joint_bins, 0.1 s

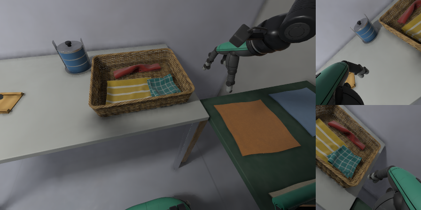R joints 85 94 -68 135 76 -68 39, 413 -299 221, -1 0 -100, 100 9 -1, 96, tips 15 -12 123, 23 104 125, 6 106 126, -10 40 66, -21 39 59. L joints 81 98 -65 133 78 -65 35, 414 321 222, 0 1 -100, -100 9 0, 96, tips 15 12 123, 24 -106 124, 6 -107 125, -10 -40 66, -21 -39 59. Torso joints 262. Base. Head -15 44. Camera 124 -21 492, 62 -19 -76, -26 -97 3

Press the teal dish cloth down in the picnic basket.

done
